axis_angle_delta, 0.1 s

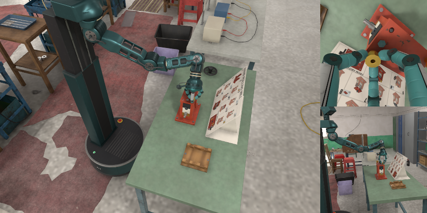R 645 92 205, 0 1 -100, -25 97 1, 23, tips 0 -21 151, 16 9 151, -16 9 151. Base. Camera 958 -838 1233, -33 57 -75, 88 48 -2

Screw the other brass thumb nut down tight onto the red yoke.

position: 0.1 -0.1 0.2; rotation: -0.05 0.01 -1.00 9.5; gripper: 2.2; thumb: 0.0 -0.1 0.0; index: 0.1 0.0 0.0; middle: -0.1 0.1 0.0
base: 0.0 0.0 0.0
